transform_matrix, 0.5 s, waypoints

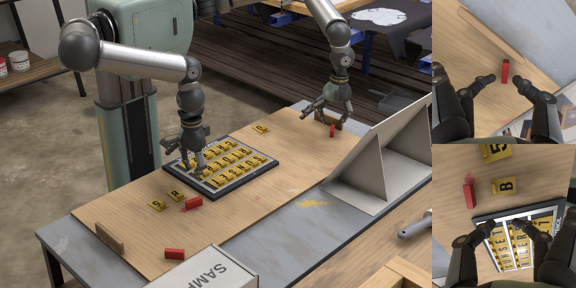R 475 -166 87, -5 0 -100, -99 14 5, 29, tips 0 -25 145, 23 102 129, 0 22 146, -23 100 131. L 555 386 64, -5 -2 -100, 84 55 -5, 29, tips 0 24 145, 23 -101 130, 0 -22 146, -23 -102 129. Base. Camera 1558 -1018 987, -65 57 -51, 67 74 -3
right matrix: -0.139 -0.989 -0.052 0.475 -0.990 0.139 0.005 -0.166 0.002 0.052 -0.999 0.087; gripper: 0.029; thumb: 0.000 -0.025 0.145; index: 0.023 0.102 0.129; middle: 0.000 0.022 0.146; ring: -0.023 0.100 0.131
left matrix: -0.545 0.837 -0.049 0.555 0.838 0.545 -0.022 0.386 0.008 -0.053 -0.999 0.064; gripper: 0.029; thumb: 0.000 0.024 0.145; index: 0.023 -0.101 0.130; middle: 0.000 -0.022 0.146; ring: -0.023 -0.102 0.129
base: 0.000 0.000 0.000

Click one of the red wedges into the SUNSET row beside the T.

right matrix: -0.247 -0.968 -0.056 0.536 -0.969 0.246 0.012 -0.217 0.002 0.057 -0.998 0.068; thumb: 0.000 -0.024 0.145; index: 0.023 0.102 0.130; ring: -0.023 0.103 0.129
left thumb: 0.000 0.025 0.145; index: 0.023 -0.103 0.129; middle: 0.000 -0.023 0.146
